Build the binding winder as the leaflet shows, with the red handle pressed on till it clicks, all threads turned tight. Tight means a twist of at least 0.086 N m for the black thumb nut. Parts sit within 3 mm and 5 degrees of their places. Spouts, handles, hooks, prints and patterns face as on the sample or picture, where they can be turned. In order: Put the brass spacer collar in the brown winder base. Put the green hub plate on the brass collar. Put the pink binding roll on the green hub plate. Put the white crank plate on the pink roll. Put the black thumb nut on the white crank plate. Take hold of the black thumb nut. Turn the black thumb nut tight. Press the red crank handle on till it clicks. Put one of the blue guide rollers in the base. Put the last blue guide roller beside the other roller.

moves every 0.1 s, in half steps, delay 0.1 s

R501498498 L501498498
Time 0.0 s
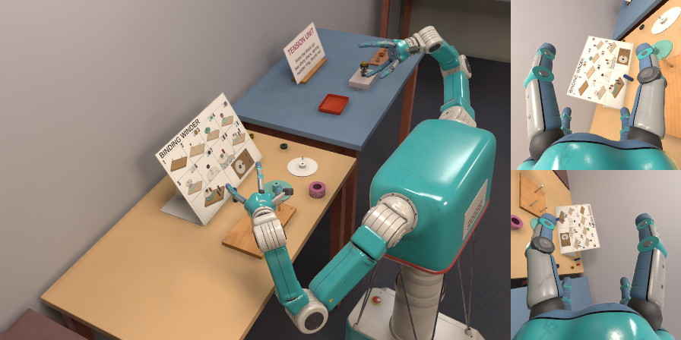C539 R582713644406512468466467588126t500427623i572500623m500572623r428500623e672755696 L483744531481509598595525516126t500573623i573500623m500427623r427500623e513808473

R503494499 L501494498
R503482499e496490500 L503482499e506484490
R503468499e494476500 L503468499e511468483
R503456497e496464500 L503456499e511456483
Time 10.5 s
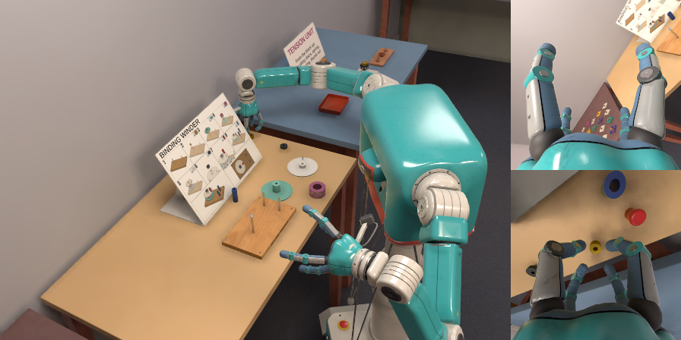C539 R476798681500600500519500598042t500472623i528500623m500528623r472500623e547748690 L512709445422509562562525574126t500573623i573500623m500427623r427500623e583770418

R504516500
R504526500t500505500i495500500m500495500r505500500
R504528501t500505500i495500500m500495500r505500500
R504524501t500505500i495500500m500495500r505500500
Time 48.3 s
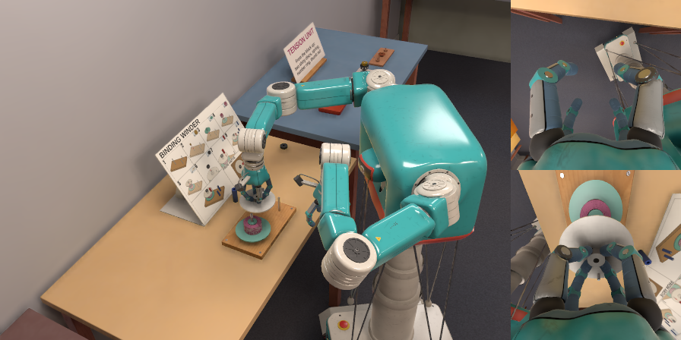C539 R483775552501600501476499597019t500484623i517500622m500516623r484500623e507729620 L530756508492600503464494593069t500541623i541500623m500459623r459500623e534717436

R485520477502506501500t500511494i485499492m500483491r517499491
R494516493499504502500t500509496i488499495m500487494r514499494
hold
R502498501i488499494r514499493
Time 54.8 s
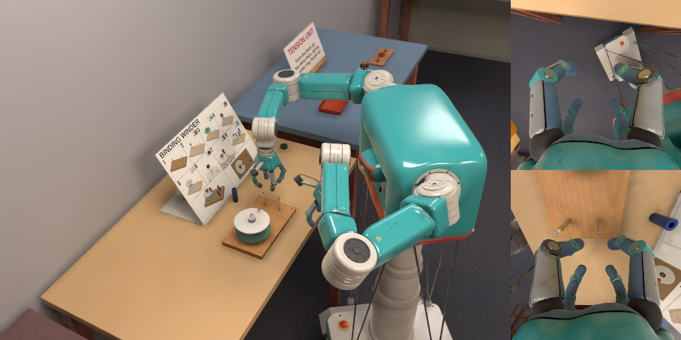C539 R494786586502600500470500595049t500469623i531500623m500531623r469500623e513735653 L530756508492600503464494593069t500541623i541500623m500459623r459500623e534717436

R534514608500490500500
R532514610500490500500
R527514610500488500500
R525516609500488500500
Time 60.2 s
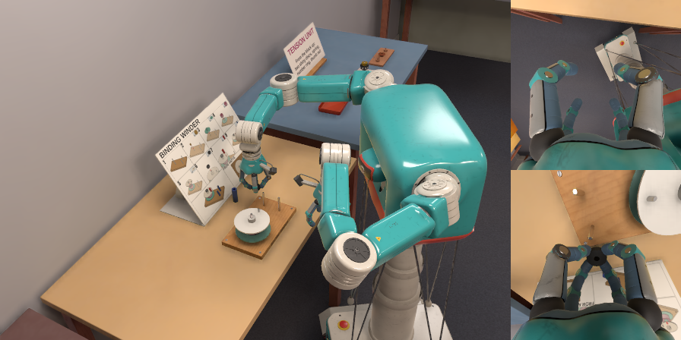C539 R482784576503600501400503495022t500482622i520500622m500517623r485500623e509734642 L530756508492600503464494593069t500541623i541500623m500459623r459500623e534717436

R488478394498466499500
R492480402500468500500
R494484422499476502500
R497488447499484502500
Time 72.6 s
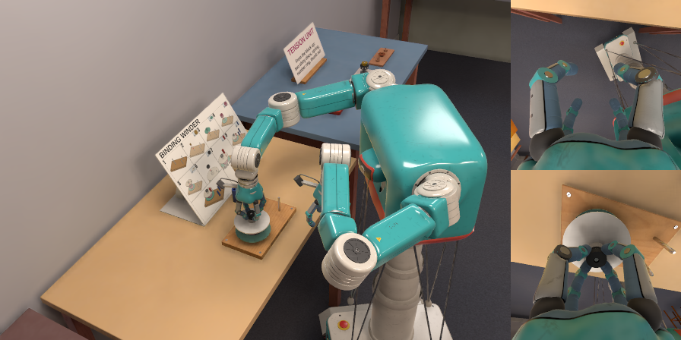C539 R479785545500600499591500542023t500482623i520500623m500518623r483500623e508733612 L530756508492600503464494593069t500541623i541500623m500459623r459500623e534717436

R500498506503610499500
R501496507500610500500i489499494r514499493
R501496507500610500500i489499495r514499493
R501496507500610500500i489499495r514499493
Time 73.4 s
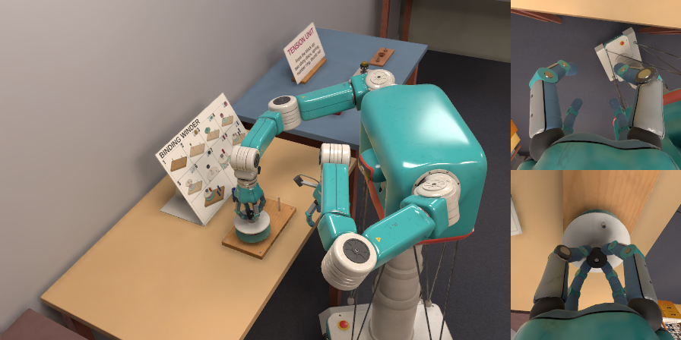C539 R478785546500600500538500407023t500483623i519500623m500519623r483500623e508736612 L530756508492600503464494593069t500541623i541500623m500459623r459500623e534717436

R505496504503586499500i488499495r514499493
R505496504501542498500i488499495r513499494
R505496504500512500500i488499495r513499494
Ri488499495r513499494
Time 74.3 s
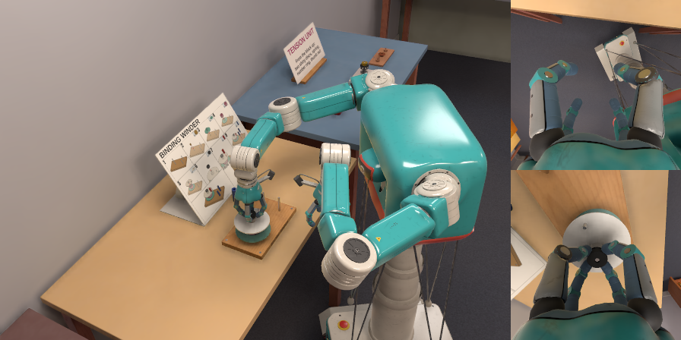C539 R478785546500600500488500401023t500483623i520500623m500519623r484500623e509737612 L530756508492600503464494593069t500541623i541500623m500459623r459500623e534717436

R502496501500500500500i487499494r513499493
Ri487499494r513499493
Ri487499494r512499493
Ri487499494m500486493r512499494
Rt500507497i491499496m500490496r509499496
R504496501500496500500t500502499i497500499m500497499r503500499
R505496504502492501500t500499500i501500500m500501500r499500500
R505496504502488501500t500498500i502500500m500502500r498500500
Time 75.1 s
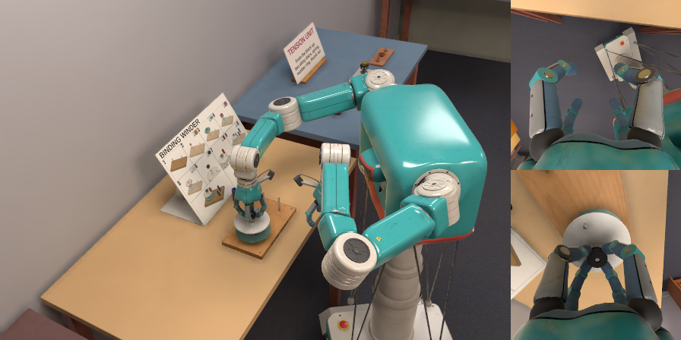C539 R478785546500600500489500401024t500483623i521500623m500519623r483500623e509737612 L530756508492600503464494593069t500541623i541500623m500459623r459500623e534717436

R504498501500482500500t500496500i504500500m500503500r497500500
R504498501500466500500t500495500i504500500m500503500r497500500
R502498501500444500500i502500500
R502496501500418500500m500501500r497500500
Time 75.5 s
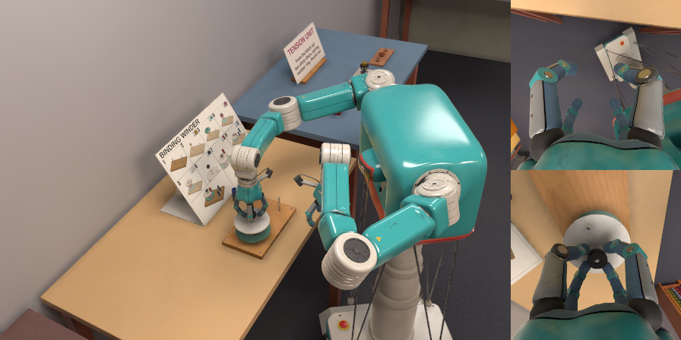C539 R478785546500600500505500400031t500479623i524500623m500523623r480500623e509737612 L530756508492600503464494593069t500541623i541500623m500459623r459500623e534717436

R502496501500400500500t500499500r497500500
R502496501500392500500
R503496499500390500500
R501496498500390500500
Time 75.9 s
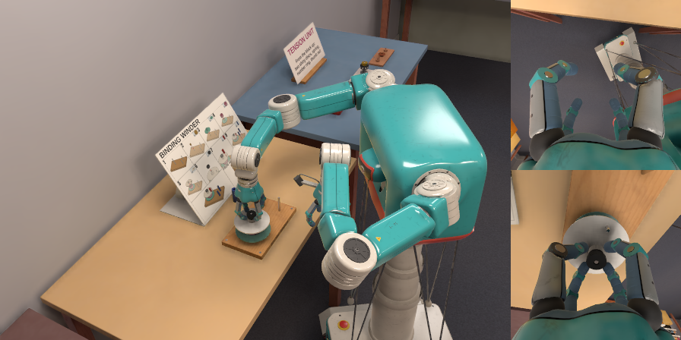C539 R478785546500600500567500426034t500477623i524500623m500524623r477500623e508735612 L530756508492600503464494593069t500541623i541500623m500459623r459500623e534717436

R501498498500392500500
R502498501500392500500
R502496501500390500500
R502496501500390500500
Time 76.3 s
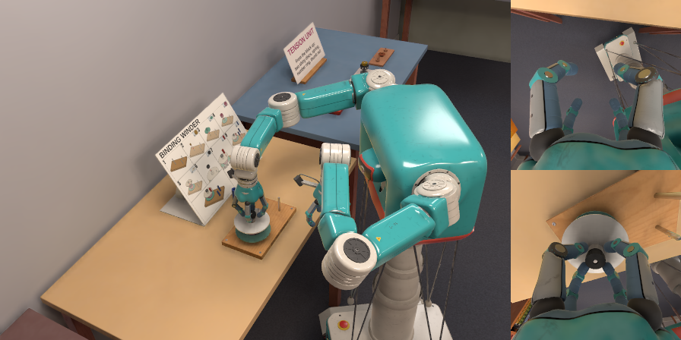C539 R478785546500600500600500497034t500476623i524500623m500524623r476500624e508733612 L530756508492600503464494593069t500541623i541500623m500459623r459500623e534717436

R502496501500390500500
R502496501500390500500
R503498499500390500500
R503498499500392500500
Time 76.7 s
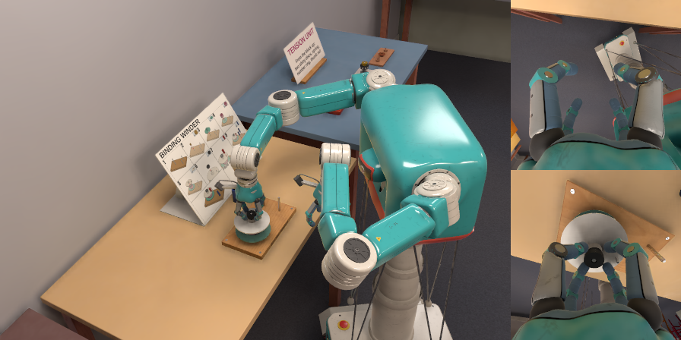C539 R478785546501600501571499570034t500476623i524500623m500524623r476500624e508732612 L530756508492600503464494593069t500541623i541500623m500459623r459500623e534717436

R502498501500392500500
R502496501500390500500
R500496500500390500500
R500496500500392500500e501502503
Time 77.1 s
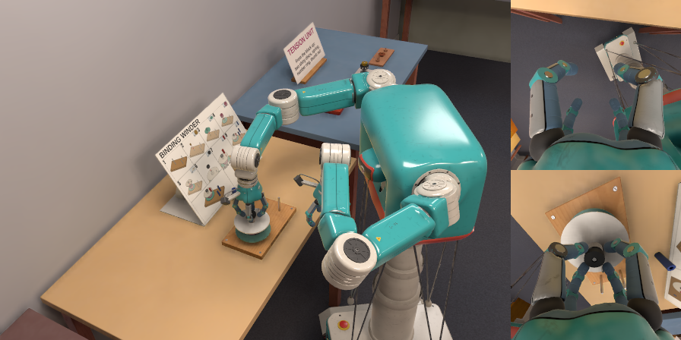C539 R479785546501600501498499600034t500476623i524500623m500524623r476500624e508731612 L530756508492600503464494593069t500541623i541500623m500459623r459500623e534717436

R502498501500392500500
R502498501500390500500
R502496501500390500500
R503496499500390500500
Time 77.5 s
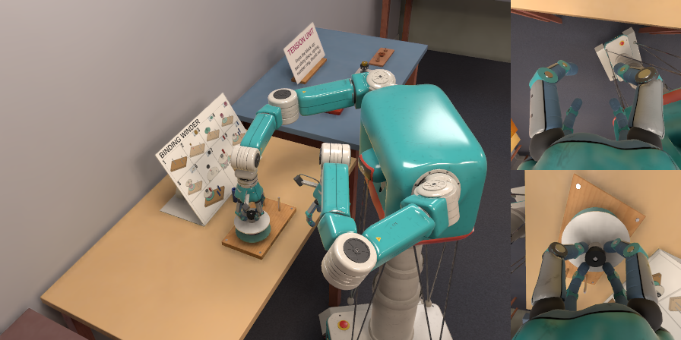C539 R478785546500600501427500568034t500476623i524500623m500524623r476500624e508730612 L530756508492600503464494593069t500541623i541500623m500459623r459500623e534717436

R503498499500390500500
R502498501500390500500
R502496501500400500500
R502496501500440500500
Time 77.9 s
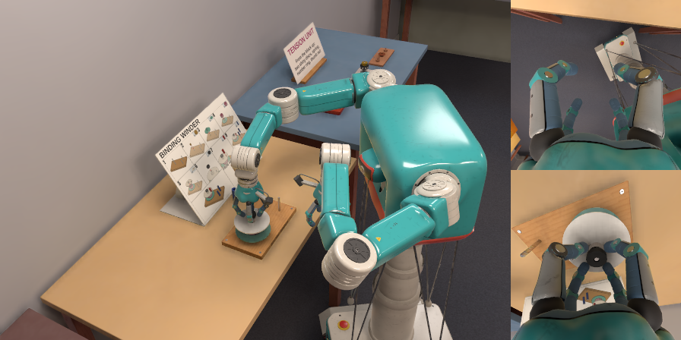C539 R478785546500600501400500494034t500476623i524500623m500524623r476500624e508729613 L530756508492600503464494593069t500541623i541500623m500459623r459500623e534717436

hold
hold
Rt500501500i499500500m500499500r502500500
R503498499500502500500t500505500i495500500m500494500r506500500
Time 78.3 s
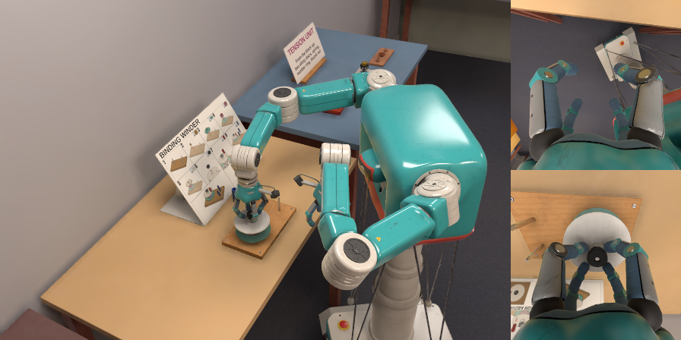C539 R478785546500600500405500468034t500476623i524500623m500524623r476500624e508729613 L530756508492600503464494593069t500541623i541500623m500459623r459500623e534717436

R503500499500504500500t500505500
R502500501500508500500t500505500i495500500m500494500r506500500
R502498501500510500500t500505500m500494500r506500500
R502498501500512500500t500500499i499500500m500499500r506500500
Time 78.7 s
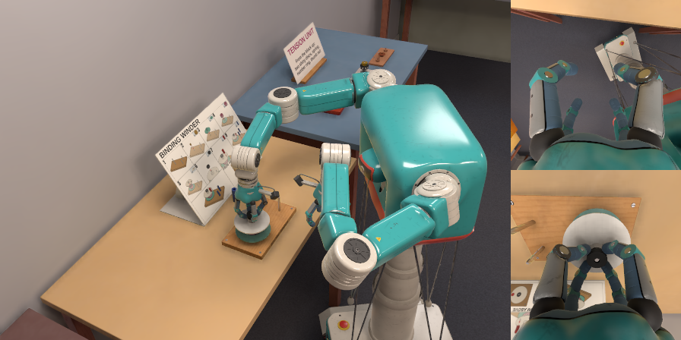C539 R479785546500600500404500472025t500481624i521500624m500519624r482500624e508729613 L530756508492600503464494593069t500541623i541500623m500459623r459500623e534717436

R500498500500518500500t500503499i496500498m500495498r504500498
R500498500500530500500t500506497i490500496m500490495r508500495
R502498501500546500500t500509497i488500495m500488495r510500495
R502498501500572500500m500489495r510500495
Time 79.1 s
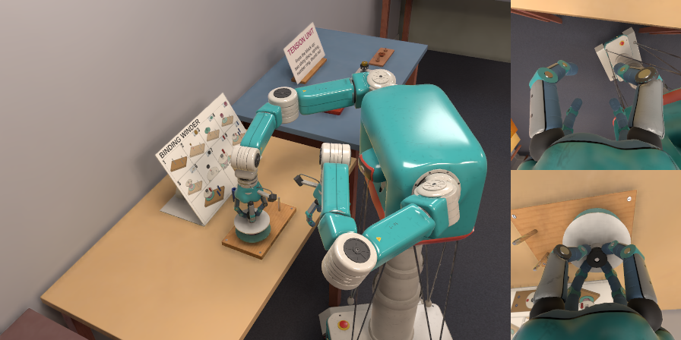C539 R478785546500600500401500490023t500482623i520500623m500518623r484500623e508729612 L530756508492600503464494593069t500541623i541500623m500459623r459500623e534717436

R500498500500596500500
R500498500500606500500e501508498
R499498502500608500500t500508496r510500495
R499498502499610502500t500509496i488500495m500488495r512500495
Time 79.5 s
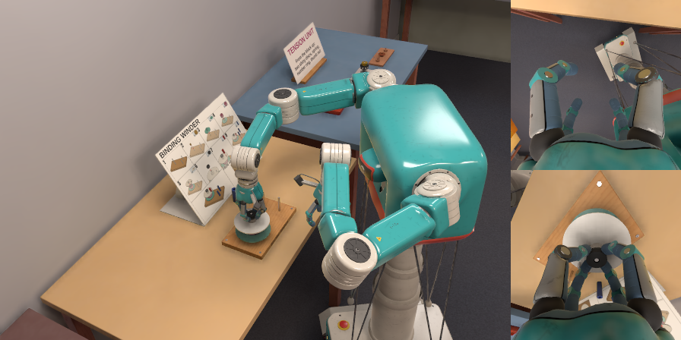C539 R479785546501600500417500556022t500482624i520500623m500518623r484500623e508730612 L530756508492600503464494593069t500541623i541500623m500459623r459500623e534717436

R499496502501610503500t500510495i486500494m500487494r513500494
R499496502500610500500m500486493r514500493
R499496504500610500500
R499496504500610500500e500510500
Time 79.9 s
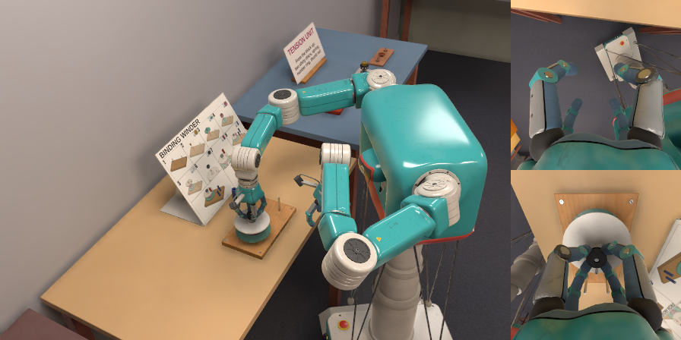C539 R479785546501600500483500598022t500482623i519500623m500517623r484500623e508731612 L530756508492600503464494593069t500541623i541500623m500459623r459500623e534717436

R499496504502610501500m500487494
R499496504502610501500
R498496506501610503500
R498496506499610502500
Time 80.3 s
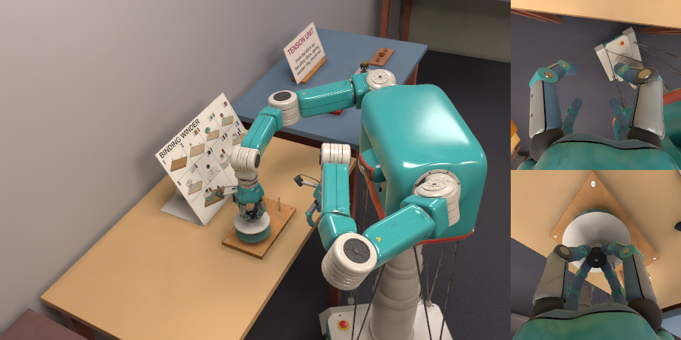C539 R479785546501600500559499581022t500482623i519500623m500517623r484500623e508732612 L530756508492600503464494593069t500541623i541500623m500459623r459500623e534717436

R500496506500610500500
R500496506500610500500
R500496506502610501500
R500496506502610501500e502510501
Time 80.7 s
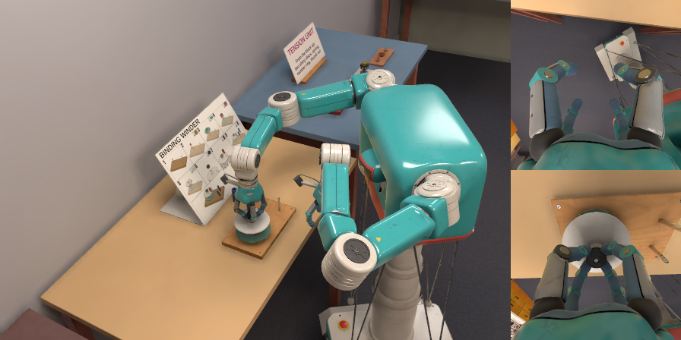C539 R479785545500600500599500513022t500482623i519500623m500517623r483500623e508733612 L530756508492600503464494593069t500541623i541500623m500459623r459500623e534717436

R501496507500610500500
R501496507500610500500
R501496507501610498500
R502496505501610498500
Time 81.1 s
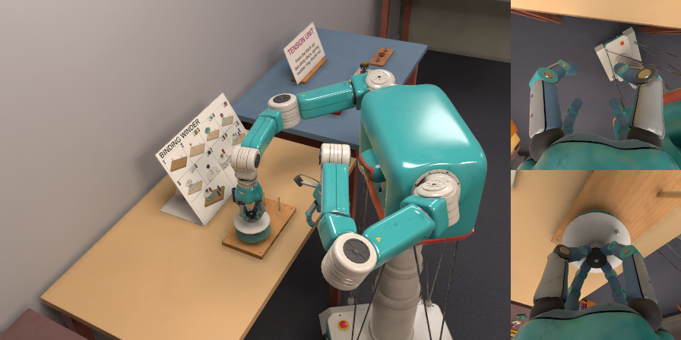C539 R478785546500600500578500437022t500483623i519500623m500518623r483500623e508735612 L530756508492600503464494593069t500541623i541500623m500459623r459500623e534717436

R502496505502610501500
R502496505502610501500
R502496505500602500500e502516501
R503496503500564500500
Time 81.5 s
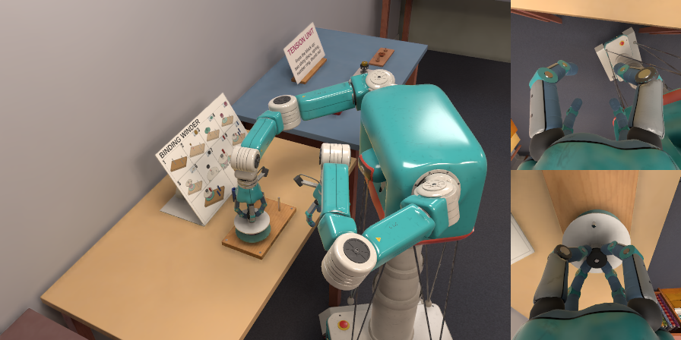C539 R478785546500600500509500400022t500483623i519500623m500518623r484500623e508736612 L530756508492600503464494593069t500541623i541500623m500459623r459500623e534717436

R503496503500524500500
hold
hold
R503496503500496500500t500507497i490499496m500489495r511499495
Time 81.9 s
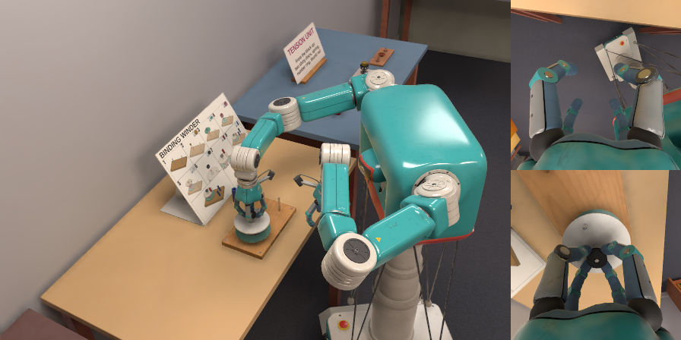C539 R478785546500600500489500401022t500483623i519500623m500518623r484500623e509738612 L530756508492600503464494593069t500541623i541500623m500459623r459500623e534717436

R503496503500494500500t500502499i496500499m500496499r504500499
R503496503502490501500t500499500i501500500m500501500r499500500
R503496503502484501500t500498500i502500500m500502500r498500500
R503498503500466500500t500497500i503500500m500503500r497500500
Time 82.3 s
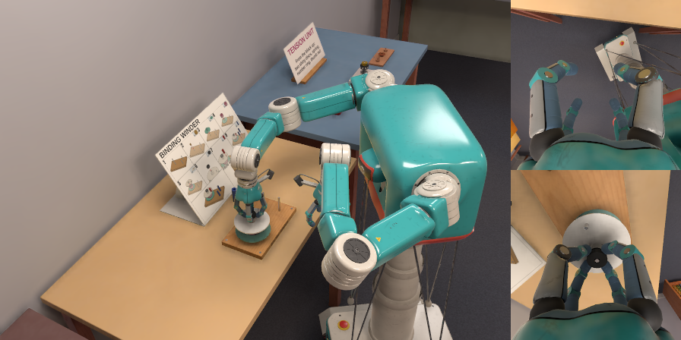C539 R478785546500600500494500400025t500482623i521500624m500520624r482500624e509737612 L530756508492600503464494593069t500541623i541500623m500459623r459500623e534717436

R504498501500444500500t500496500i504500500m500503500r496500500
R502496501500420500500t500496500m500503499r495500500
R503496499500400500500i501500500
R502496501500392500500r497500499
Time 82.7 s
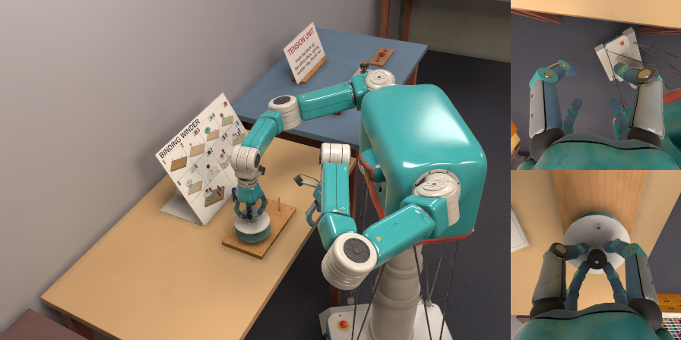C539 R478785546500600500540500408033t500477623i524500624m500524624r478500624e508736612 L530756508492600503464494593069t500541623i541500623m500459623r459500623e534717436

R502496501500390500500
R503496499500390500500
R503498499500390500500
R503498499500392500500m500499500
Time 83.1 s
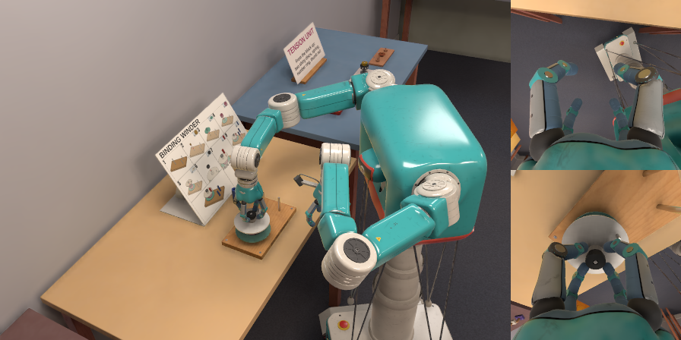C539 R479785546500600500594500466035t500476623i524500624m500524623r476500623e508734612 L530756508492600503464494593069t500541623i541500623m500459623r459500623e534717436

R500496500500392500500
R502496501500390500500
R502496501500390500500
R502496501499390502500
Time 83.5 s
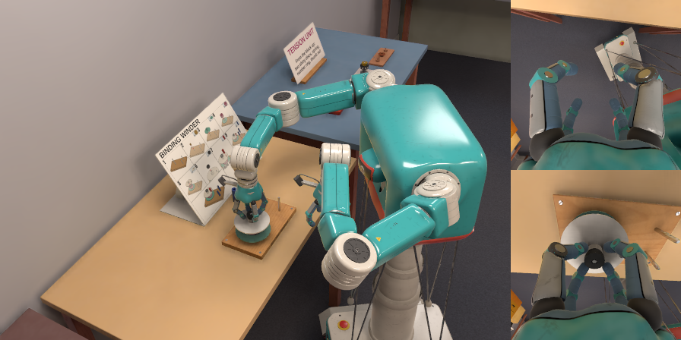C539 R479785546501600500590499544034t500477623i524500624m500524623r476500623e508733612 L530756508492600503464494593069t500541623i541500623m500459623r459500623e534717436

R500496500499390502500
R502498501500392500500
R502498501500392500500
R502498501500390500500
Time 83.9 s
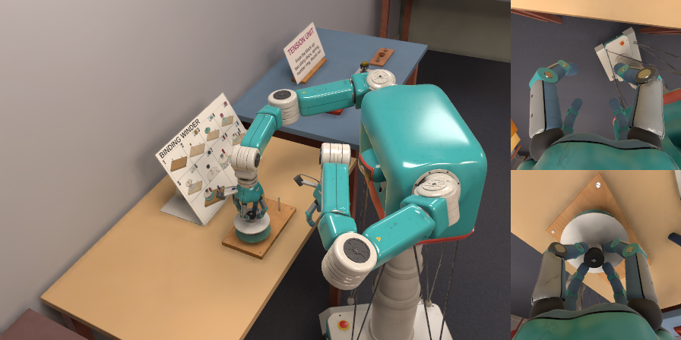C539 R478785546500600500530500595034t500477623i524500624m500524623r476500623e508731613 L530756508492600503464494593069t500541623i541500623m500459623r459500623e534717436

R503496499500390500500
R503496499500390500500
R502496501500390500500
R502498501500392500500
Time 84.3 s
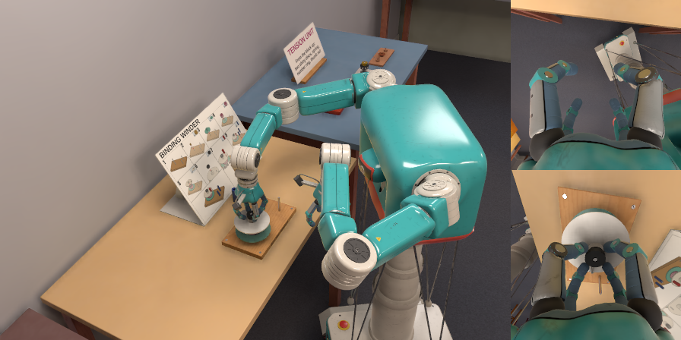C539 R479785546501600500451500587034t500476623i524500624m500524623r476500623e508730613 L530756508492600503464494593069t500541623i541500623m500459623r459500623e534717436

R502498501500392500500
R503496499500390500500
R500496500500390500500
R500498500500390500500
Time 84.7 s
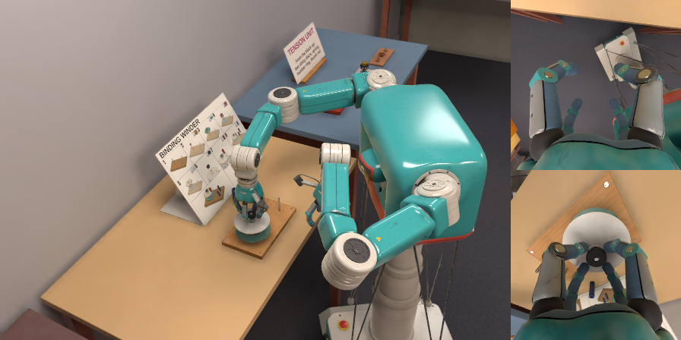C539 R478785546501600500403500525034t500476623i524500624m500524623r476500623e508729613 L530756508492600503464494593069t500541623i541500623m500459623r459500623e534717436

R502498501500398500500e501506503
R503498499500436500500
R503498499500476500500
hold
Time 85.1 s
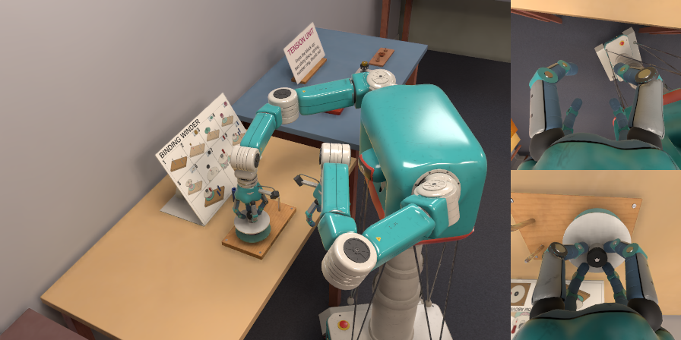C539 R478785546501600500405501467034t500476623i524500624m500524623r476500623e508730612 L530756508492600503464494593069t500541623i541500623m500459623r459500623e534717436

R502496501
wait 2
R502498501500502500500t500505500i494500499m500495500r504500500
R502498501500504500500
R502498501500508500500t500505500i494500500m500495500r504500500
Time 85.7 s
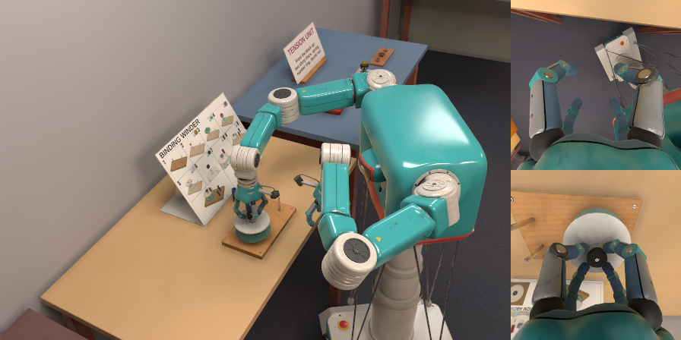C539 R478785546501600500405501468029t500479623i522500623m500522623r477500623e508730613 L530756508492600503464494593069t500541623i541500623m500459623r459500623e534717436

R502498501500512500500t500505500i500500499m500495500r504500500
R502498501500514500500t500500499i500500499m500500499r504500500
R502498501500516500500t500500499m500500499r504500500
R500498500501528503500r505500500
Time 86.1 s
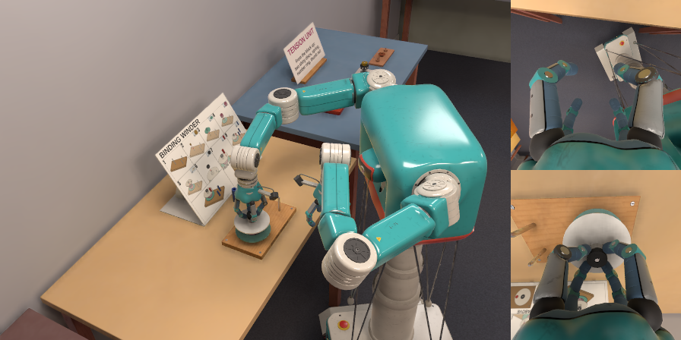C539 R479785546501600500403501476026t500481623i522500623m500520624r482500623e508730613 L530756508492600503464494593069t500541623i541500623m500459623r459500623e534717436

R500496500501546503500t500502499i497500499m500496499r502500499
R502496501500572500500t500507497i489500496m500489496r508500496
R502498501498596499500t500512495i483500492m500484492r514500492
R500496500500608500500t500509496i486500494m500488494r511500494
